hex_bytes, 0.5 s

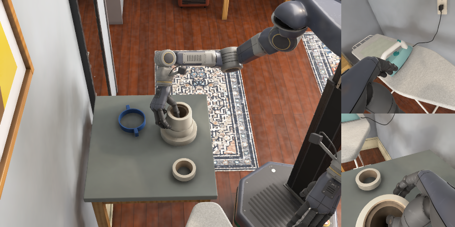R 8 1254 1025, 44 83 -35, -64 2 -77, 40, tips 15 19 124, 23 74 125, 6 74 125, -10 40 61, -22 40 55. L 343 1045 548, -34 94 5, 45 12 88, 96, tips 15 12 123, 21 -106 124, 4 -106 125, -13 -107 122, -28 -104 102. Base. Camera 1358, 0 76 65, 100 0 0

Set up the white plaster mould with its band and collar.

83A8107088067D98048FB8008008008008008008008008008017FB8268047F7827800800800800800800000800800800800800800800800800800800800800800800800800800
